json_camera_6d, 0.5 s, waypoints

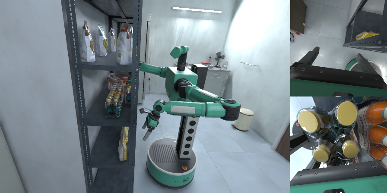R -120 -55 1370, -8 92 38, -99 -10 3, 90. L -5 233 933, -45 84 32, -5 -38 92, 110. Base. Camera 1518, 6 -92 -38
{"right": {"position": [-0.120, -0.055, 1.370], "rotation": [-0.068, 0.373, -0.925, -0.995, -0.096, 0.035], "gripper": 0.090}, "left": {"position": [-0.005, 0.233, 0.933], "rotation": [-0.893, -0.397, -0.212, -0.051, -0.379, 0.924], "gripper": 0.110}, "base": [0.000, 0.000, 0.000]}

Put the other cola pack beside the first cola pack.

{"right": {"position": [-0.127, -0.005, 1.227], "rotation": [0.021, 0.376, -0.926, -0.997, -0.059, -0.047], "gripper": 0.080}, "left": {"position": [-0.004, 0.232, 0.933], "rotation": [-0.893, -0.398, -0.212, -0.051, -0.379, 0.924], "gripper": 0.110}, "base": [0.000, 0.000, 0.000]}
